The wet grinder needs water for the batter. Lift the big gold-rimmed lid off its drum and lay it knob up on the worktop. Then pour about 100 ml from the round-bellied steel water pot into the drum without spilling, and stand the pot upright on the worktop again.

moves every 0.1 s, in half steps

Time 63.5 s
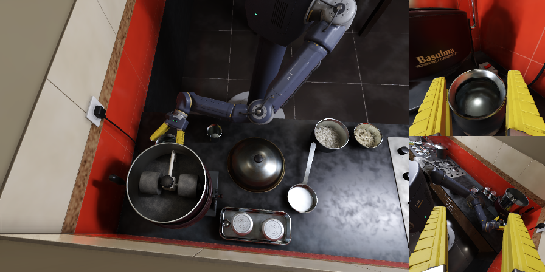C568 R484625459546549426421483440110e455624584 L438760343455524414412500547110e545729367

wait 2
L500500500500500500460
L500500500500500500460
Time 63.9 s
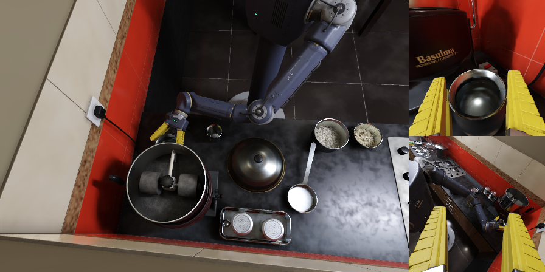C568 R484625459546549426421483440110e455624584 L438760343454524414412500547110e546729367

L500500500500500500460
hold
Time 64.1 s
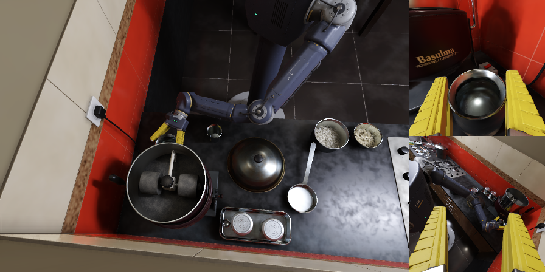C568 R484625459546549426421483440110e455624584 L438760343454524414412500547101e546729367

L500500500500500500460
L500500500500500500460
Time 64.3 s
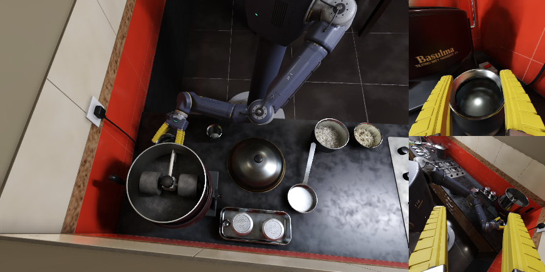C568 R484625459546549426421483440110e455624584 L438760343454524414412500547088e546729367

L500498500498500500490
L500498500500500500490
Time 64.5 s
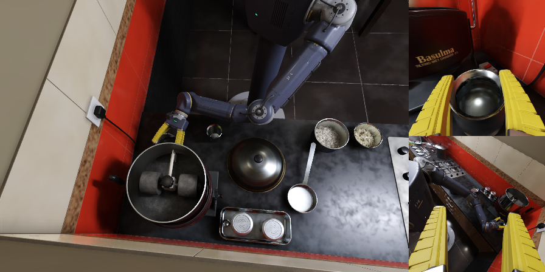C568 R484625459546549426421483440110e455624584 L438760343454523414412500547087e546729367

L498490502500500500490
L499476506
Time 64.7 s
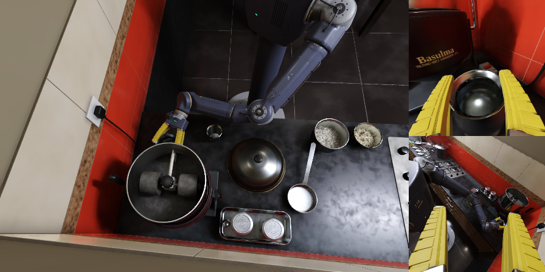C568 R484625459546549426421483440110e455624584 L438759343454524414412500547087e546729367

L497462509
L497454507
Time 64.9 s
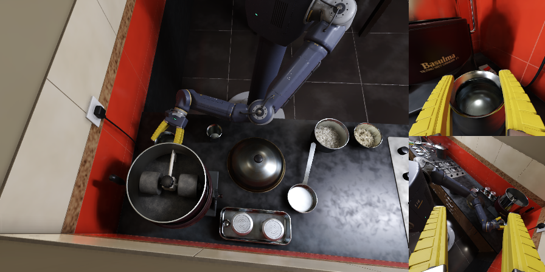C568 R484625459546549426421483440110e455624584 L438755344454524414412500547086e545729366

L497462507
L499478504
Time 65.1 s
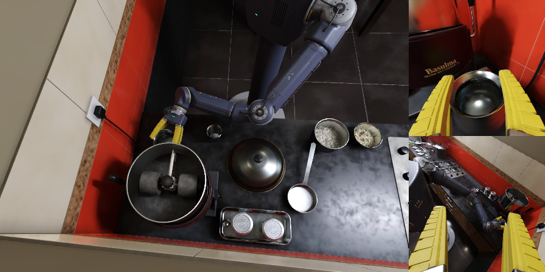C568 R484625459546549426421483440110e455624584 L438751345454524414412500547086e545728366

L500492500
hold
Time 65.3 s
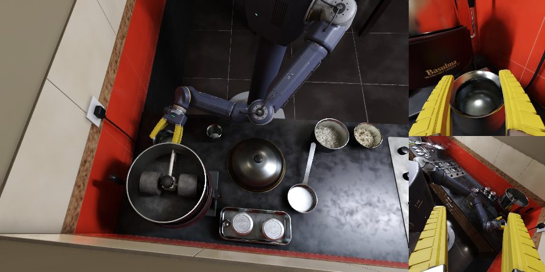C568 R484625459546549426421483440110e455624584 L438751345454524414412500547086e545727366

hold
L500476502498500500500
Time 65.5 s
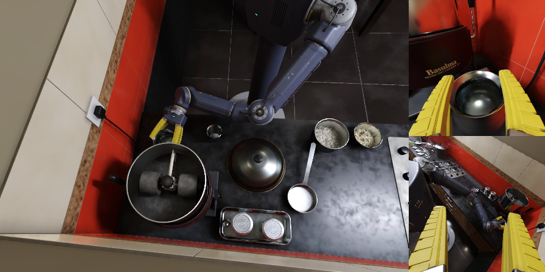C568 R484625459546549426421483440110e455624584 L438751345454523414412500547086e545727366

L498452502e496480489
L499428504496502503500e495470483
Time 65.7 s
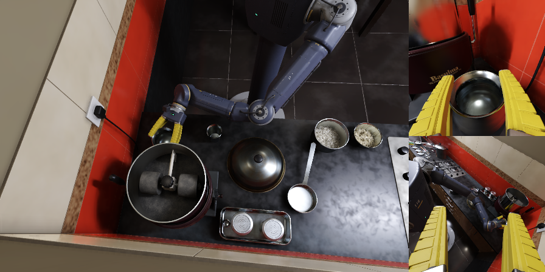C568 R484625459546549426421483440110e455624584 L438745345454522414412500547086e545726365

L499412504496504501500
L498396502498506498500
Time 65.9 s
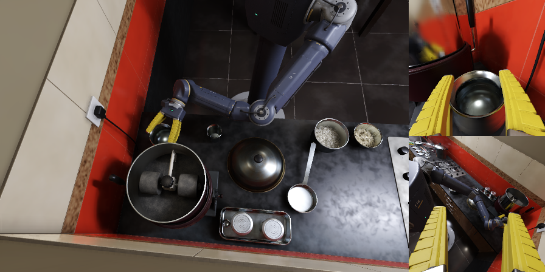C568 R484625459546549426421483440110e455624584 L437735346452521415413501549086e545722362

L498388500499508496500
L498386500503510491500e498440468
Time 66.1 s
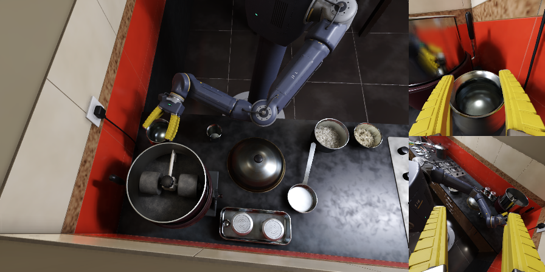C568 R484625459546549426421483440110e455624584 L437723346450523416415503552086e545717359

L498386500504512489500e498432468
L498386500505512491500e499430472
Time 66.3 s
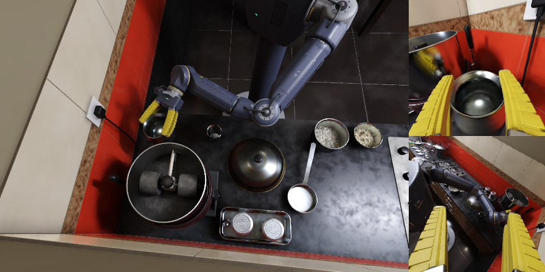C568 R484625459546549426421483440110e455624584 L437710346447526419417506556086e545710356

L498386500505512491500e498430476
L498386502504514489500e496428478
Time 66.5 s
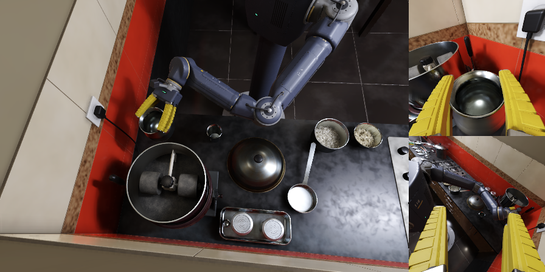C568 R484625459546549426421483440110e455624584 L437698346444530422420508560086e544702353

L500386502506514489500e497426482
L502388498506512489500e497422484
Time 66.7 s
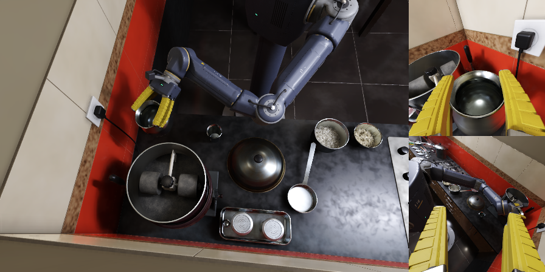C568 R484625459546549426421483440110e455624584 L437686346442534426424509564086e544694351

L503388493506512489500
L511392482507514484500
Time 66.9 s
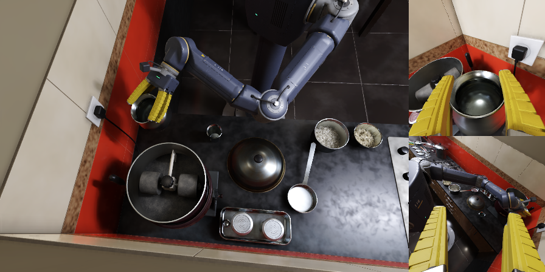C568 R484625459546549426421483440110e455624584 L437674345440539430428512568086e544686350

L518400466510516478500
L530422450512514474500
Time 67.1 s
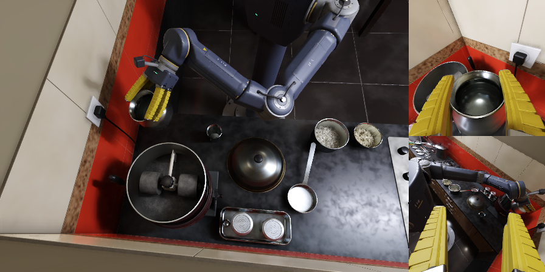C568 R484625459546549426421483440110e455624584 L440664341440547435433515573086e545676348

L536448441514512473500
L543476432513512471500
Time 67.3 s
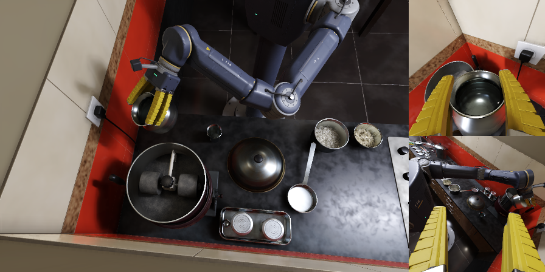C568 R484625459546549426421483440110e455624584 L444660334443557441438518577086e548670345

L546494425513510471500
L547506423511508472500
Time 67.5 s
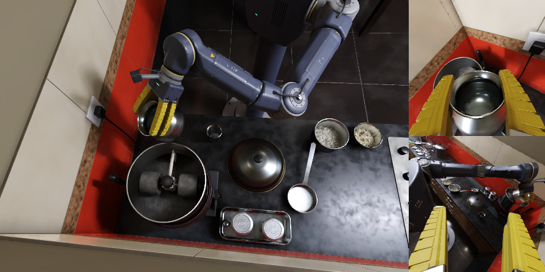C568 R484625459546549426421483440110e455624584 L449660326447565446443521580086e552666343

L547512423511506472500
L546514427511506472500
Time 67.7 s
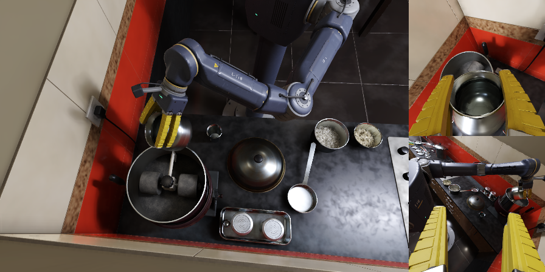C568 R484625459546549426421483440110e455624584 L454662317453573450448523582086e555664341

L541510436510504476500
L530506454507504481500
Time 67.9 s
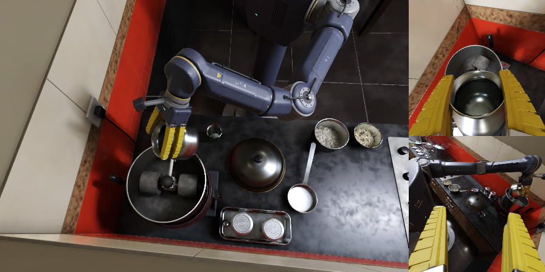C568 R484625459546549426421483440110e455624584 L459663310458578453451524584086e557662340

L519504470504502487500
L510500486503500493500
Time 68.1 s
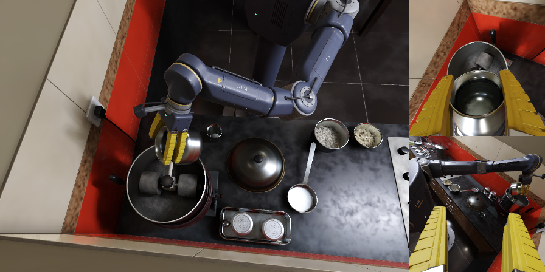C568 R484625459546549426421483440110e455624584 L460664308461580455453525585086e557661340

hold
hold
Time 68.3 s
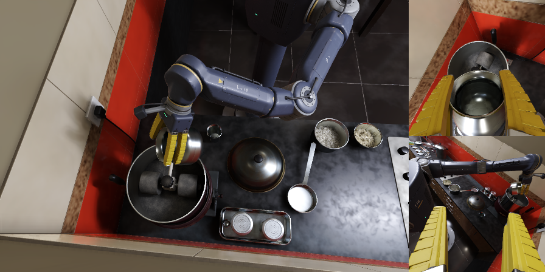C568 R484625459546549426421483440110e455624584 L460664308461580455453525585086e557661340

L500498500499500496500
hold
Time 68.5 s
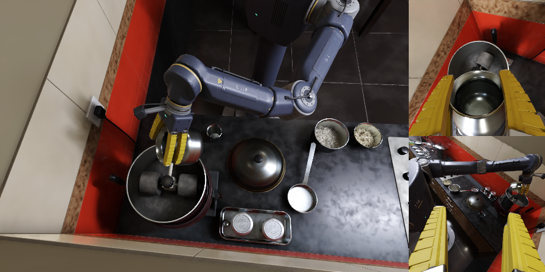C568 R484625459546549426421483440110e455624584 L460664307461580454453526585086e557661340

hold
L500502498494504489500
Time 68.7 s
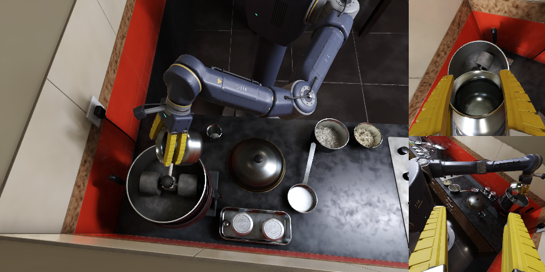C568 R484625459546549426421483440110e455624584 L460664307462580454453526585086e557661341

L497510494486510478500
L495512495484510476500
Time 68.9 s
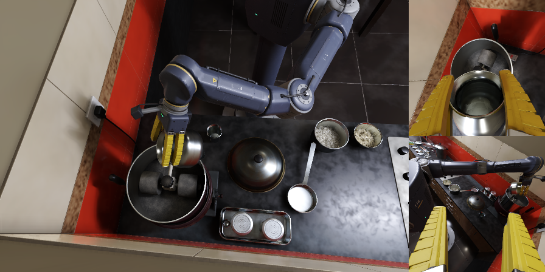C568 R484625459546549426421483440110e455624584 L460666307467580451460536585086e555660342

L497510492486508478500
L497508494486510480500
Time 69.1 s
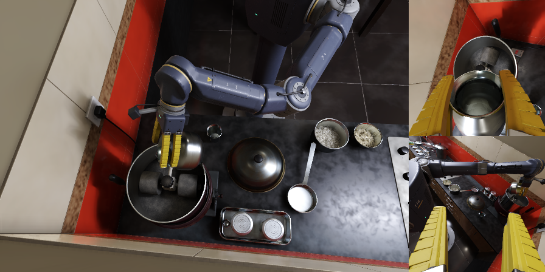C568 R484625459546549426421483440110e455624584 L459667306471580447466543584086e553660343

L495510497486510480500
L495510497489506482500
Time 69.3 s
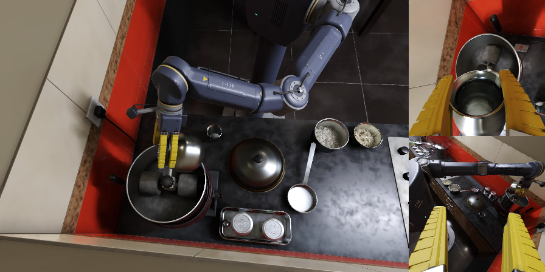C568 R484625459546549426421483440110e455624584 L459669305475579444472549582086e551660344

L495508497491506483500
L496506499491506485500
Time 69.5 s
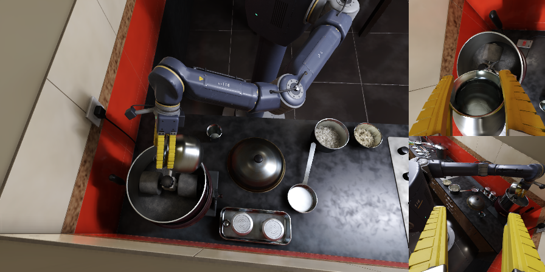C568 R484625459546549426421483440110e455624584 L458670305478578442476553581086e550660346

L498504500494504487500
L498504500496502489500
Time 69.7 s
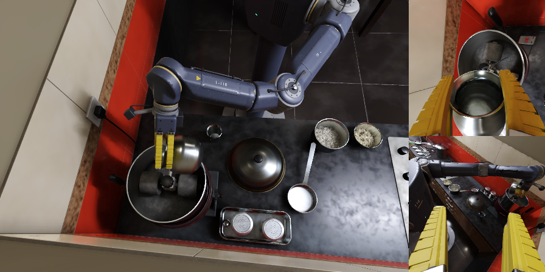C568 R484625459546549426421483440110e455624584 L458671305480578440479556580086e548660346

L498502502499500492500
L498500502499500494500
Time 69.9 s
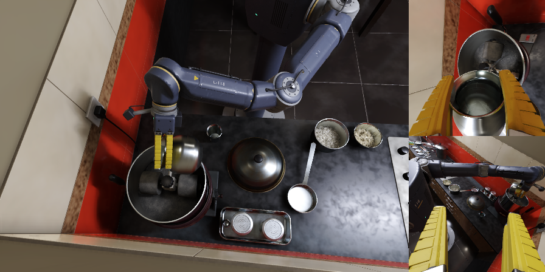C568 R484625459546549426421483440110e455624584 L457671305481578440480557580086e547660347

hold
hold
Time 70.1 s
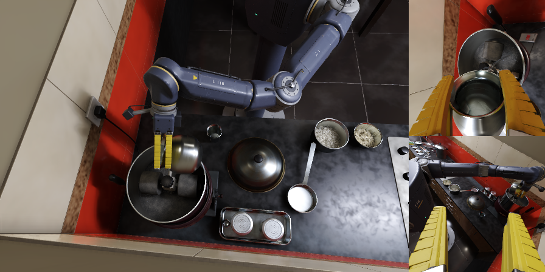C568 R484625459546549426421483440110e455624584 L457671305482578440481557580086e547660348

hold
hold
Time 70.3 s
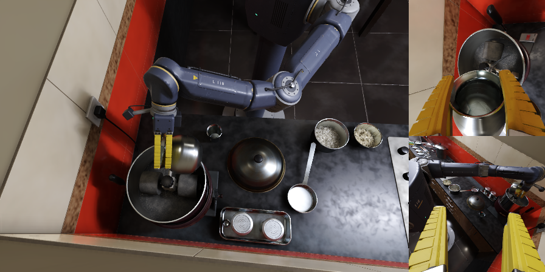C568 R484625459546549426421483440110e455624584 L457671305482578440481557580086e547660348

hold
hold
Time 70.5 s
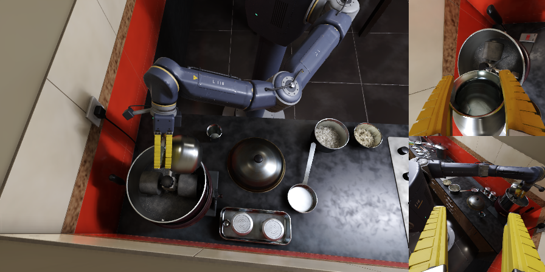C568 R484625459546549426421483440110e455624584 L457671305482578440481557580086e547660348

hold
hold
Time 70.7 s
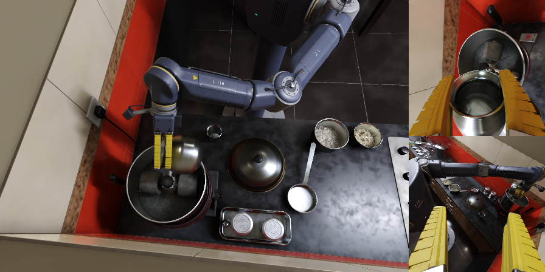C568 R484625459546549426421483440110e455624584 L457671305482578440481557580086e547660348

hold
L502494502501500504500
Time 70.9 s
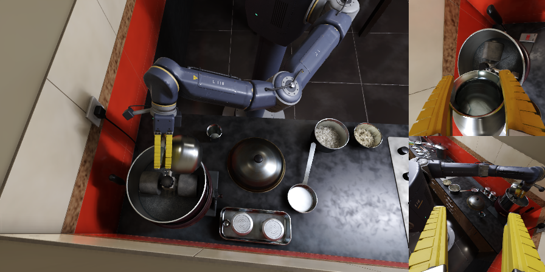C568 R484625459546549426421483440110e455624584 L457671305481578440481557580086e547660348

L504490501502500510500
L508488499501500516500
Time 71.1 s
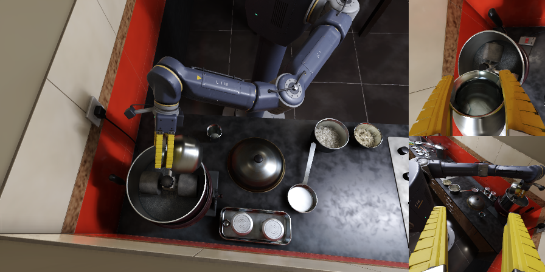C568 R484625459546549426421483440110e455624584 L458670305477577440478555580086e549660346

L508486499502500520500
L508484501502500522500
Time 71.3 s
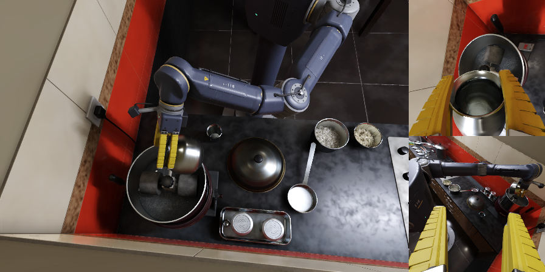C568 R484625459546549426421483440110e455624584 L459669305470575441473553580086e553662343

L508482501500500524500
L508484501501500526500
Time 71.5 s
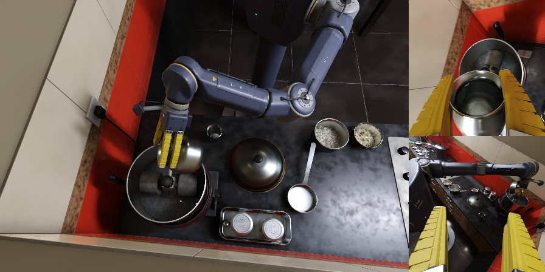C568 R484625459546549426421483440110e455624584 L459667305463571441467550580086e557664340

L508484501503500526500
L506488501501500516500
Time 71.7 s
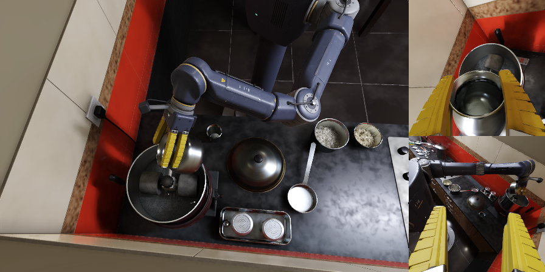C568 R484625459546549426421483440110e455624584 L460665305456568441463546581086e561667338

hold
hold
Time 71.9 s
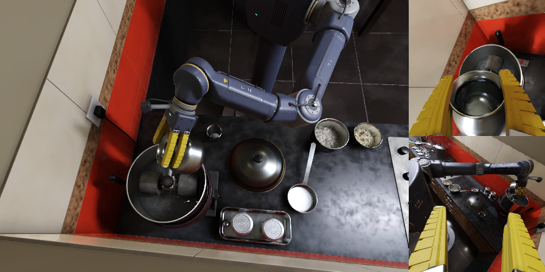C568 R484625459546549426421483440110e455624584 L460665305456567441462546581086e562667337

hold
hold
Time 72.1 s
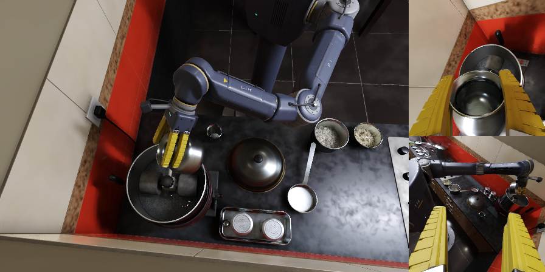C568 R484625459546549426421483440110e455624584 L460665305456568441462546581086e562667337

L491494518501498506500
L478490536502496512500
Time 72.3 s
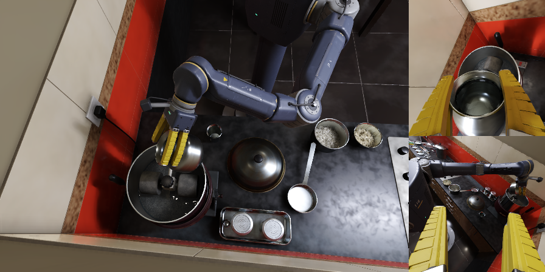C568 R484625459546549426421483440110e455624584 L459665307454566441460544580086e562668337

L468484559501494518500
L460480572502492524500
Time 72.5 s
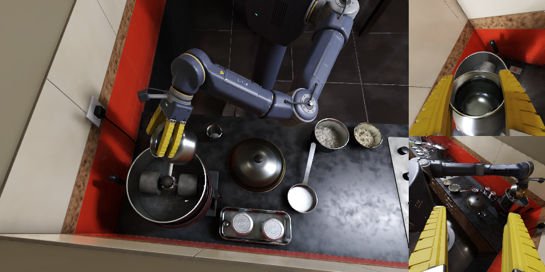C568 R484625459546549426421483440110e455624584 L455663314450563440454540580086e560668338

L454478583503492528500
L449480590502490532500e458518526
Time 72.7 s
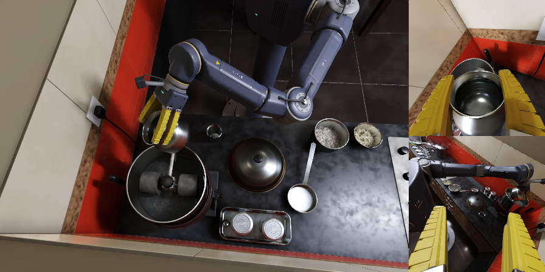C568 R484625459546549426421483440110e455624584 L450661323445557439447533578086e556669340

L449490590502488532500
L452506586502488532500
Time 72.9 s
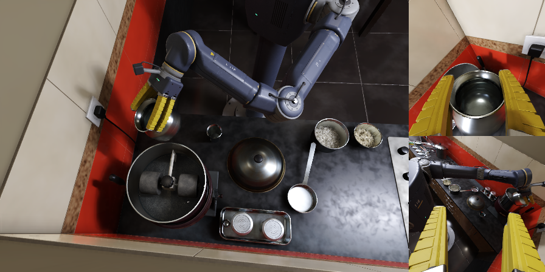C568 R484625459546549426421483440110e455624584 L444660333441550437440525576086e551672343

L459530576499486531500
L465558565497486529500
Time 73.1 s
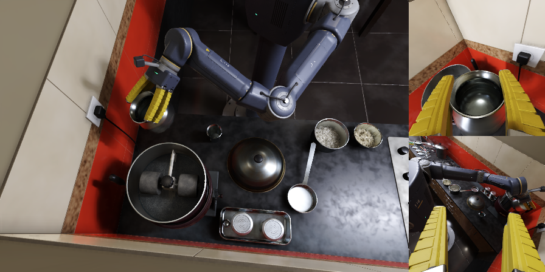C568 R484625459546549426421483440110e455624584 L440665341439543433433518572086e547676347

L473582545496486525500
L486594527495486519500
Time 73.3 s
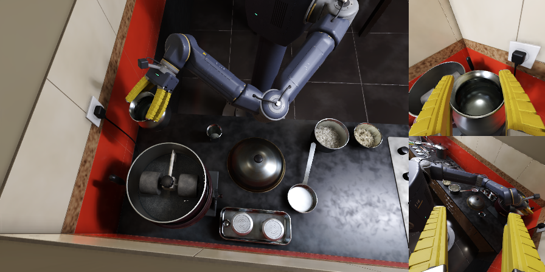C568 R484625459546549426421483440110e455624584 L437675345439536429428512568086e544684349

L494602513497486515500
L499604504496486511500
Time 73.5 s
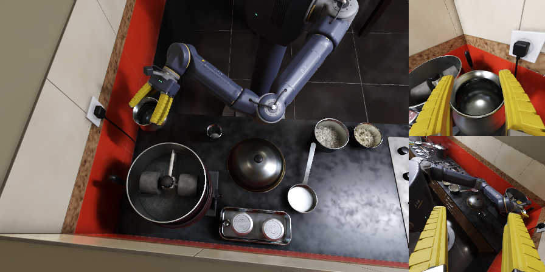C568 R484625459546549426421483440110e455624584 L437686346441531425424509564086e544693351

L500606500495488509500
L502606500495488509500
